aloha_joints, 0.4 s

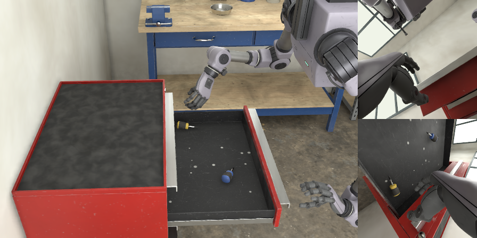R joints -8 33 116 -135 67 78, 433 -256 154, 70 -28 -66, -3 91 -42, 58, tips 15 11 124, 24 83 126, 5 83 125, -14 84 122, -36 84 109. L joints -41 -3 53 -3 109 -2, 76 241 57, 99 0 -11, -11 0 -99, 70, tips 15 -4 124, 24 -90 126, 5 -90 125, -15 -89 122, -37 -89 109. Torso joints 499. Base. Camera 542 1179 1039, -3 -82 -57, -100 4 0
[-0.718, -0.051, 0.923, -0.055, 1.904, -0.034, 0.73, 0.015, -0.004, 0.124, 0.024, -0.090, 0.126, 0.005, -0.090, 0.125, -0.015, -0.089, 0.122, -0.037, -0.089, 0.109, -0.142, 0.577, 2.032, -2.353, 1.162, 1.364, 0.60, 0.015, 0.011, 0.124, 0.024, 0.083, 0.126, 0.005, 0.083, 0.125, -0.014, 0.084, 0.122, -0.036, 0.084, 0.109, 0.499, 0.000, 0.000, 0.000]

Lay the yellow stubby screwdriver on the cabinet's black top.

[-0.719, -0.051, 0.923, -0.055, 1.904, -0.034, 0.74, 0.015, -0.004, 0.125, 0.024, -0.090, 0.126, 0.005, -0.090, 0.125, -0.014, -0.089, 0.122, -0.037, -0.089, 0.108, -0.162, 0.539, 1.975, -2.343, 1.110, 1.600, 0.60, 0.015, 0.010, 0.124, 0.024, 0.083, 0.126, 0.005, 0.083, 0.125, -0.014, 0.084, 0.122, -0.036, 0.084, 0.110, 0.499, 0.000, 0.000, 0.000]
